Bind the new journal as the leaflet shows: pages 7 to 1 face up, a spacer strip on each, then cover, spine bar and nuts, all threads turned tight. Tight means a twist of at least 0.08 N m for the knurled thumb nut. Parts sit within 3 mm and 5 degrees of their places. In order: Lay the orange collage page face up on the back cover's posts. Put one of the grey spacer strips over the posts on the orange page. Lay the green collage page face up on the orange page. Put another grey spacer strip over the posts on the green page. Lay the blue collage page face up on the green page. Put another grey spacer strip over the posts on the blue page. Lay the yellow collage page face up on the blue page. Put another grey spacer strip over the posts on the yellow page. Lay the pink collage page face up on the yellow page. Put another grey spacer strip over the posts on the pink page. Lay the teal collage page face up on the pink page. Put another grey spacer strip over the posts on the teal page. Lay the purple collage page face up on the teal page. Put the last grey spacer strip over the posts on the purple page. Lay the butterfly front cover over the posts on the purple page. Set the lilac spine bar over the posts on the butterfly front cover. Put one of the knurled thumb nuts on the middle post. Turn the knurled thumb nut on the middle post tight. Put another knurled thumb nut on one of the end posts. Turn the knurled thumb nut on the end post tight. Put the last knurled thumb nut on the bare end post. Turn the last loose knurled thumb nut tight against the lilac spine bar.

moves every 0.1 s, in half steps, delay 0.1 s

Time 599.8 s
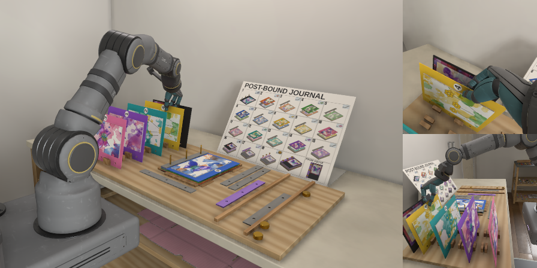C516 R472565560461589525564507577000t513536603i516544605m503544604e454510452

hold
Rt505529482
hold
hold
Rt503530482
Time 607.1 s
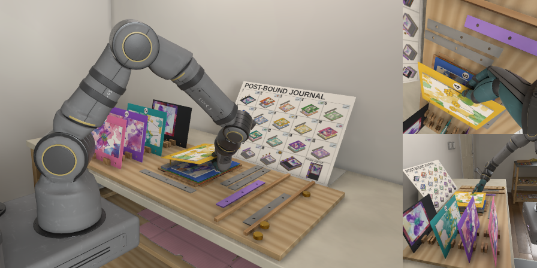C516 R513585487462519590516598486000t514536603i518544605m507544604e467504422

R502504499
hold
hold
hold
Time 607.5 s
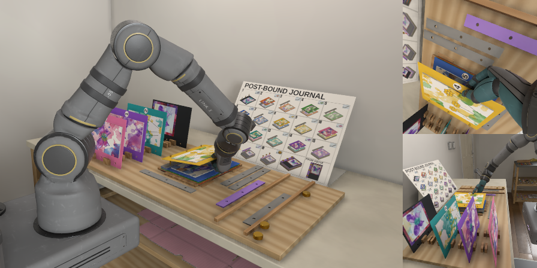C516 R514586487462519590516598486000t514536603i518544605m507544604e468504422

R500506500496500498500
R499512503494500494500
R499516503493500493500
R499514503495500492500
hold
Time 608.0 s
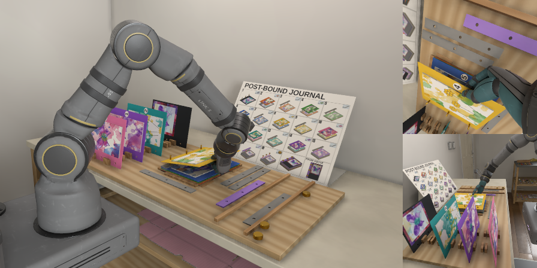C516 R513588487462522590518597483000t514536603i518544605m507544604e467504422

hold
hold
hold
R500500500t503523488i498484492m498492496
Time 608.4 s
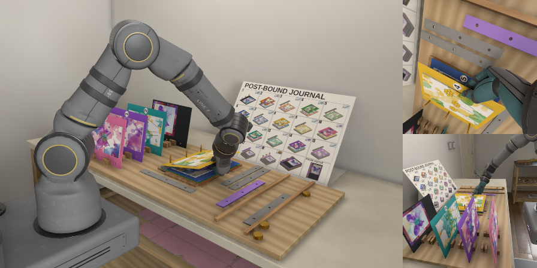C516 R513589487462525589520596482000t514536603i518544605m507544604e467504422

Rt501508497i499494498m499497499
Rt500499500i500501500m500501500
Ri500501500m500501500
Rt500499500i500502500m501502500
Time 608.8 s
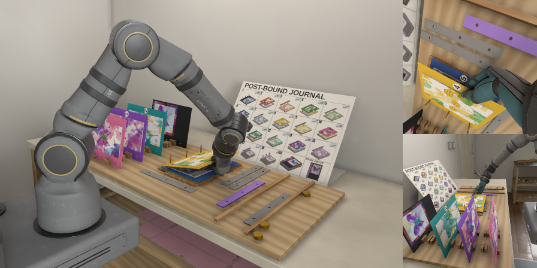C516 R513589487462525589520596482000t514534604i518545605m507545605e467504422

Rt500499500i500502500m501502500
Rt500495500i500504500m500504500
Rm500502500
Rt499496500i500503500m499502500
Ri499502500m498502500
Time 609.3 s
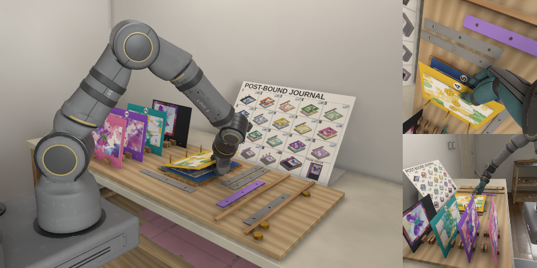C516 R513589487462524589520596482006t514530604i518549605m508549605e467504422

R502500499t499498500m497502500
R508500495i499501500
R516500488i500501500
R523500480498500501500m499500500
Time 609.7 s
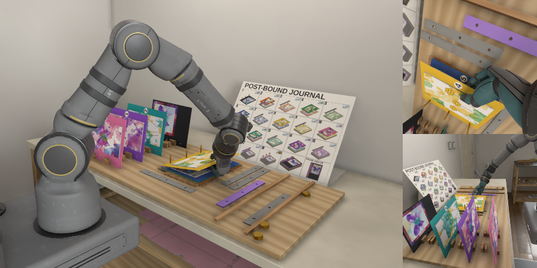C516 R514589487462524589520596482011t513528604i517551605m505551605e467504422

R525496479
R525484477
R522466474
R518442472
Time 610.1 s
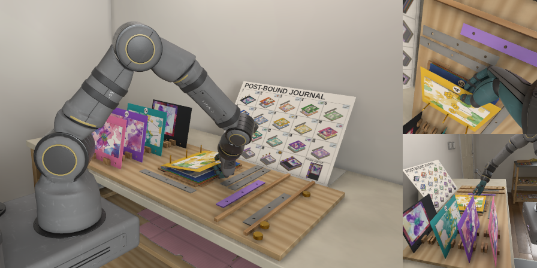C516 R517589484462525589520596482012t513527604i518552605m504551605e469505422

R512428474
R507440481
R505464490
hold
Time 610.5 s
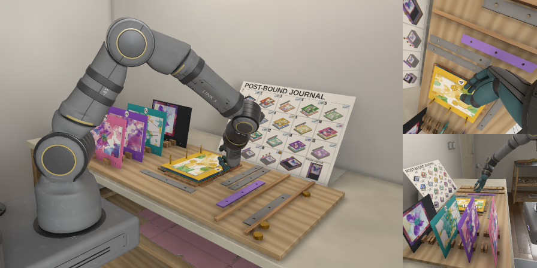C516 R519579480463525589520596481012t513527604i518552605m504551605e465503420

R502494499
hold
hold
Rt500494500i500505500m499506500
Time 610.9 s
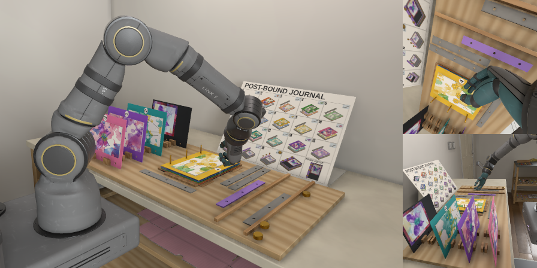C516 R520577479462525589520596481012t513527604i518552605m504551605e464502420

Rt500489500i500511500m499511500
Rt500484500i500516500m500516500
Rt500482500i500517500m500517500
Rt500482500i500518500m500518500
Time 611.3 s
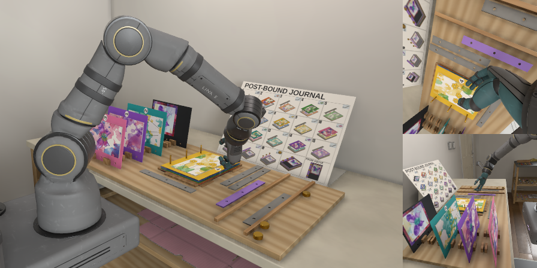C516 R520577479462525589520596481037t513515604i518565605m503565605e464502420

Rt500482500i500518500m500518500
Rt500483499i500516499m500517500
hold
hold
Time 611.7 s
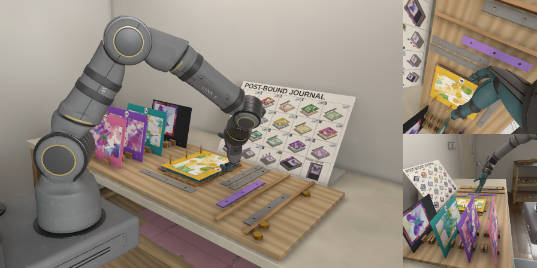C516 R520577479462525589520596481078t513495604i518586605m503585605e464502420

hold
Rt504502501i500503499
Rt527518502i501507497m500507499
Rt547544492i503520489m500517496
Rt545567475i504527481m500532486
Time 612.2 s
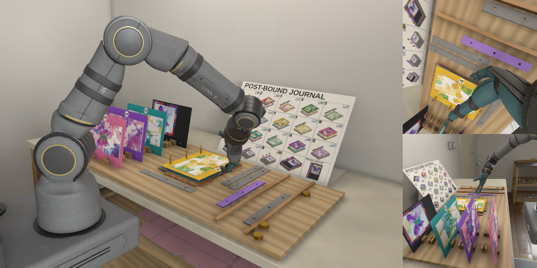C516 R520577479462525589520596481080t521493605i518591604m503591605e464502420

Rt515575462i504524481m500530483
Rt488559466m501515490
Ri501505494m501508492
Rt487512494i499498501m500503497
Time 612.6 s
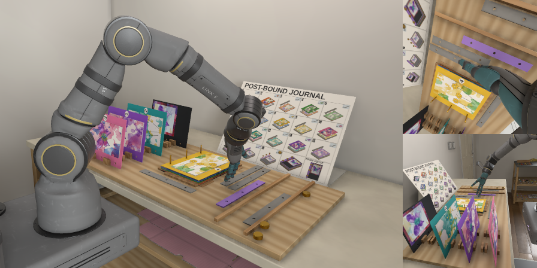C516 R520577479462525589520596481035t562573570i522617585m503625590e464502420

Rt495497504i494481515m499486510
Rt494483510i491455522m499440516
Rt487471509i494436516m501415488
Rt477463501i498444505m502432463
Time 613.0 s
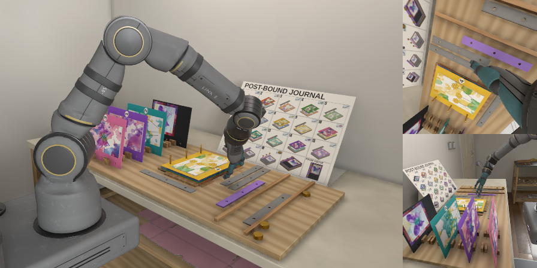C516 R520577479462525589520596481009t547580570i516598600m503605602e464502420

Rt477468495m502469461
Ri501486497
Rt491490498i500494498m500499493
Rt496497498i500498499
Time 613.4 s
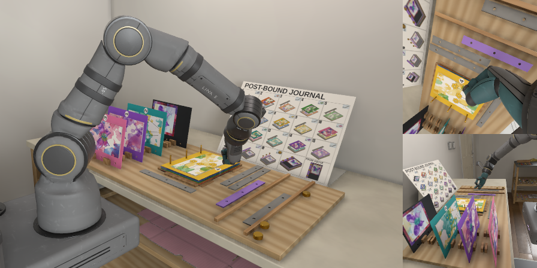C516 R520577479462525589520596481000t523542570i514544606m505537565e464502420

R516504514502492492500t499499499i500499500m500500499
R540508536503476475500t498498498i500499500
R562512555503462460500
R570514564503454453500i500499500
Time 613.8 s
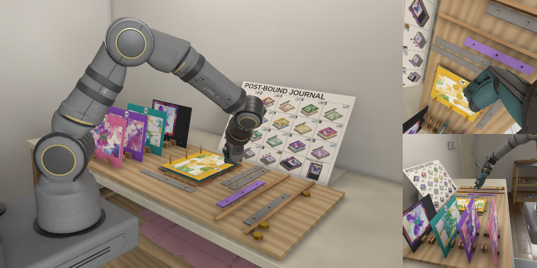C516 R521578481460526588525595483000t519538568i514541605m505537562e466503421

R566514562504450450500
R559512559504448447500
R553510554506448446500
R549508550506448446500
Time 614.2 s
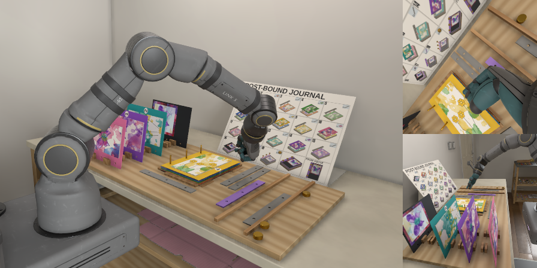C516 R532580490446537575552585495000t517537567i514540604m505537562e475511425

R545508545504450447500
R541506542504450447500
R537506538504450447500
R534504535504450447500
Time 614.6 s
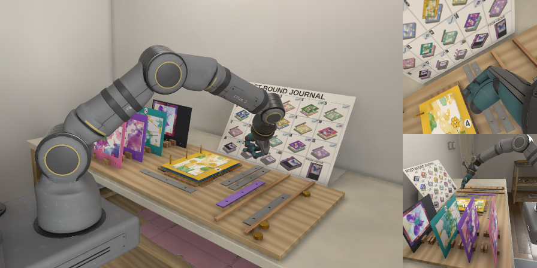C516 R538582496440551561571569513000t517537567i515540604m505537562e481517429

R531504533504450447500
R527502530504450447500
R524502530504450447500
R523502528504448447500
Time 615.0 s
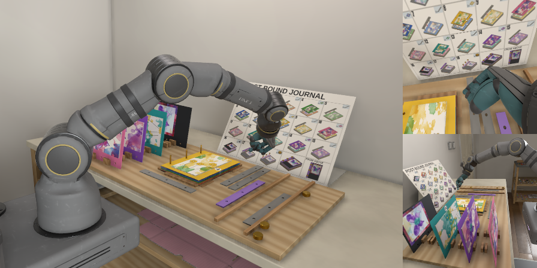C516 R544583502442569544581543539000t517537567i515540604m505537562e484522431

R521502525504448447500
R520502523504448447500
R520502523504450447500
R520504523504450447500
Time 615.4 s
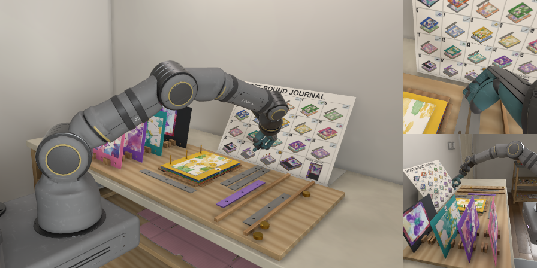C516 R548584506454584530575519563000t517537567i515540604m505537562e486526432

R518504524504450447500
R517504522504448447500
R518502521504448447500
R517504520504448447500
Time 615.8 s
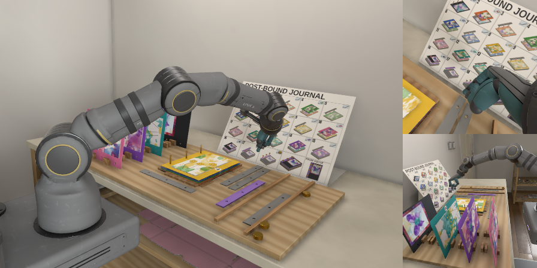C516 R552585509473594521557498582000t517537567i515540604m505537562e488529433

R517514520505450449500
R516536518505452452500
R512544516504462462500
R508532509503476475500
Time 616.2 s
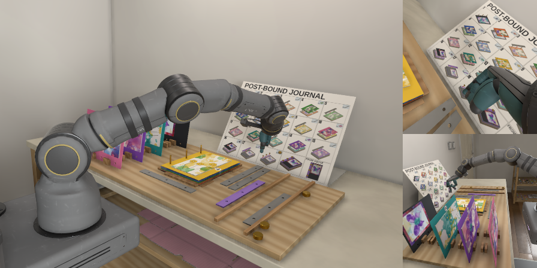C516 R555588513495598519529483594000t517537567i515540604m505537562e490533433

R503516505
hold
hold
hold
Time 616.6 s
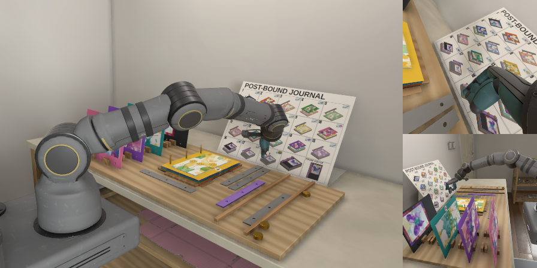C516 R556592514504598520517480596000t517537567i515540604m505537562e492537433

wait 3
R500518500
R500534500498500501500
R500540500
R500534500
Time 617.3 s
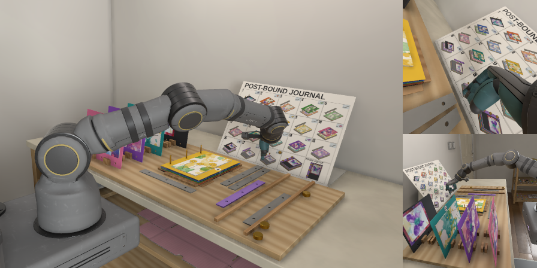C516 R556593514504598520516480597000t517537567i515540604m505537562e492537433

R500520500
hold
hold
hold
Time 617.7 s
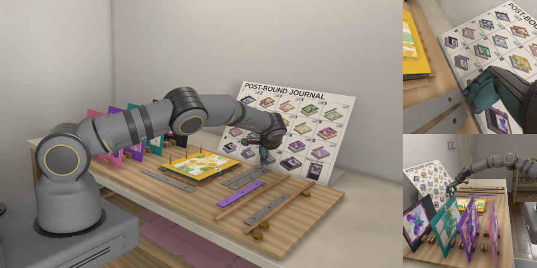C516 R556598514503598519517480597000t517537567i515540604m505537562e493540433

hold
R491500489
R479500475
R467500459e497456443
R458498449
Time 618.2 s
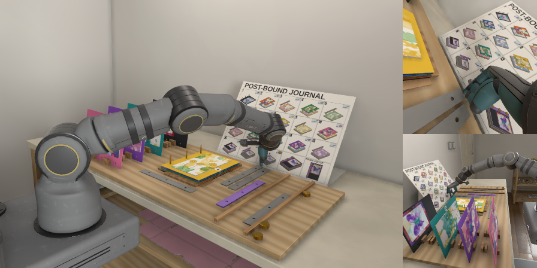C516 R555599513503598519517480597000t517537567i514540604m505537562e492538431

R453498442500500500500
R449498440
R449500440
R449500440
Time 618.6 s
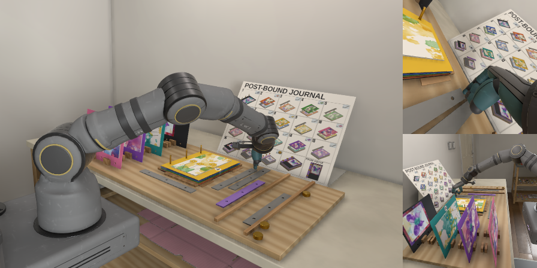C516 R548599504504598520517480596000t517537567i514540604m505537562e491529420

R449500440
R449500440
R449500440
R449500440
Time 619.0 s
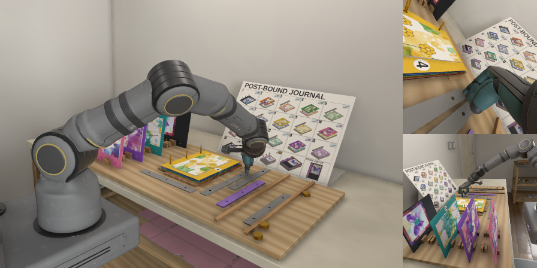C516 R540599494504598520517480596000t517537567i514540605m505537562e487523410

R451500439
R451500439
R455500445
R461500454
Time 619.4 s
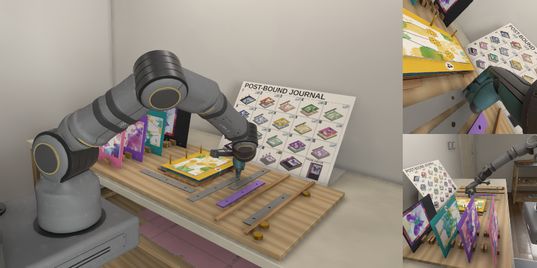C516 R532599485504598520517480596000t517537567i514540605m505537562e482519401

R474500471
R486498485
R498492497
R504480502
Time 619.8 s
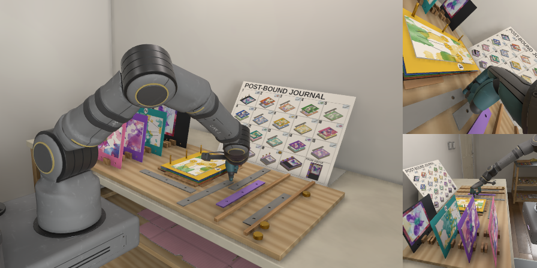C516 R527598479504598520517480597000t517537567i514540605m505537562e478517395

R505462504
R503450505
R502458503
hold
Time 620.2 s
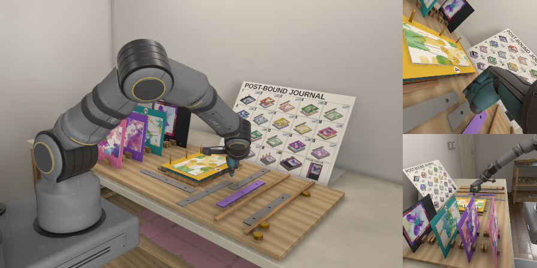C516 R527594479503598520517480597000t517537567i514540604m505537562e476514396

R501490502
hold
hold
hold
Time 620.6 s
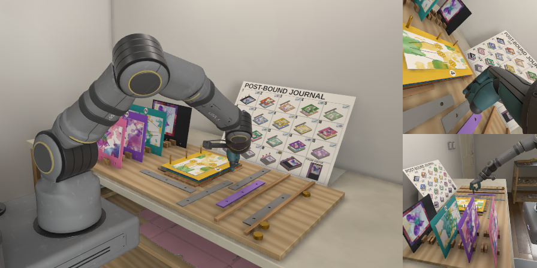C516 R527591479503598519517480597000t517537567i514540604m505537562e475513397

Rt500500502i499503501
Rt499499515i498515503
Rt498484532i498532503
Rt496464534i499538501
Rt496456520i500536496
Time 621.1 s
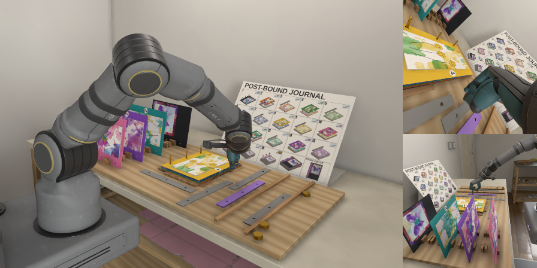C516 R527591479503598520517480597000t517537577i513547607m505537562e475513397

Rt498468506
Rt499484499
Rt500493498
Rt500497499
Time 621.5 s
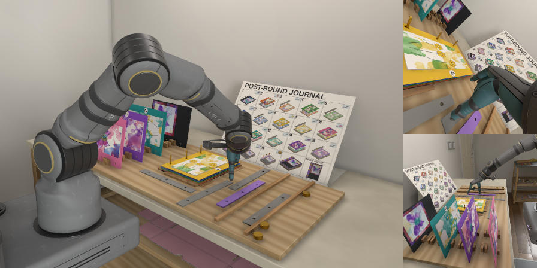C516 R527591479503598520517480597055t513493604i513584605m505537562e475513397

hold
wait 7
R489498486497482499500t500506501i500499500
R477496475493462497500t500510499i500494497
R469496463490446495500t500513495i500490491
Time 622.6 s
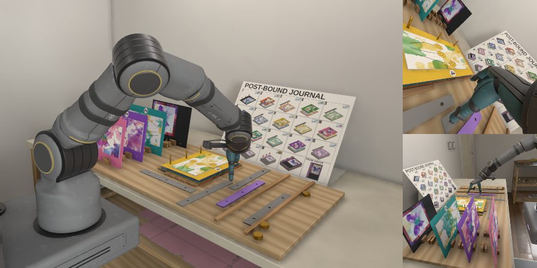C516 R527591479503598519516480597058t513490603i513585605m505537562e475513397

R465496461488440496500t500513488i500491489
R462496460486438497500t500511488i500491488
R461496458486438497500t500510491i500490493
R461496458486438497500t501510496i501490496
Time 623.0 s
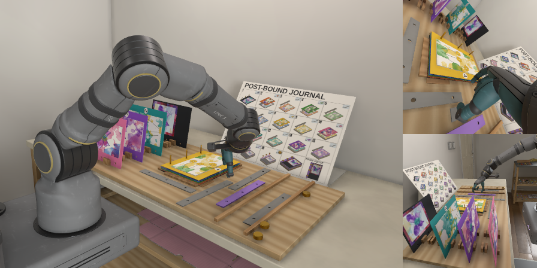C516 R522590473501599514484486598033t513508594i513571595m505537562e475513395

R461496458488438496500t500506499i501494498m500500499
R461496458488436496500t500501500i500499500m501500500
R461500458486438497500t500502500i500499501
R463518462486440497500i500499501
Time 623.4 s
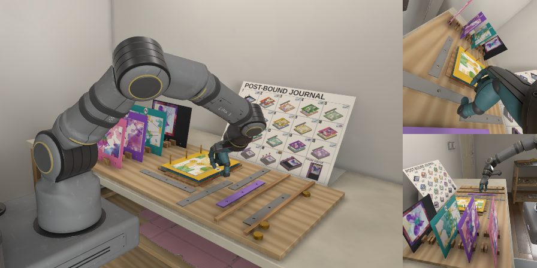C516 R515589466500600507452493587020t513516591i514562591m505537562e475514395

R468536466489446498500t500501500i500498500
R478534476492462498500t501508498i502490497m499500498
R487522487t500501500i500500499m499500500
R494508494t500499500i499502500
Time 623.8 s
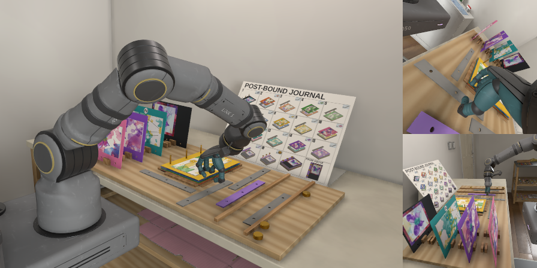C516 R510593460500600501428499569016t514519590i514558591m506537562e477515396

hold
Ri500502501
hold
hold
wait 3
